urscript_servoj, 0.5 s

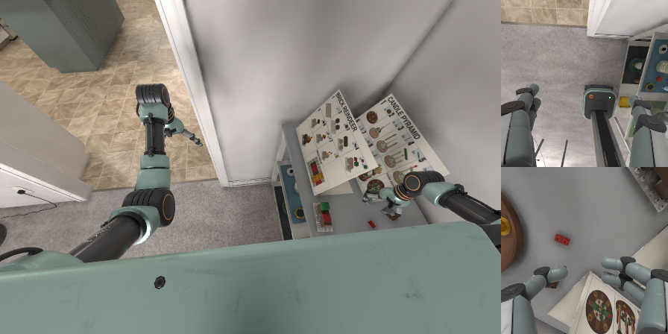R joints -31 65 90 67 -60 -45, 288 -548 84, -2 4 -100, 73 69 1, 43, tips 0 -31 130, 12 29 130, -12 30 131. L joints 34 -1 79 -1 -113 90, 578 227 232, 0 0 -100, 0 -100 0, 126, tips 0 75 145, 12 -74 147, -12 -74 147. Torso joints 930. Base. Camera 118 -8 817, 49 -5 -87, -10 -99 0
servoj([-0.5378, 1.1361, 1.5713, 1.1758, -1.0525, -0.7776]) # right
rq_move(168) # right
set_thumb([0.000, -0.031, 0.130]) # right
set_index([0.012, 0.029, 0.130]) # right
set_middle([-0.012, 0.030, 0.131]) # right
servoj([0.5932, -0.0250, 1.3717, -0.0217, -1.9655, 1.5779]) # left
rq_move(0) # left
set_thumb([0.000, 0.075, 0.145]) # left
set_index([0.012, -0.074, 0.147]) # left
set_middle([-0.012, -0.074, 0.147]) # left
set_torso([0.930])
set_base([0.000, 0.000, 0.0000])

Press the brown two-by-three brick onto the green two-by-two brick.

servoj([-0.5090, 1.1449, 1.4031, 1.2543, -1.0211, -1.5750]) # right
set_index([0.012, 0.030, 0.130]) # right
set_base([0.000, 0.000, -0.0001])
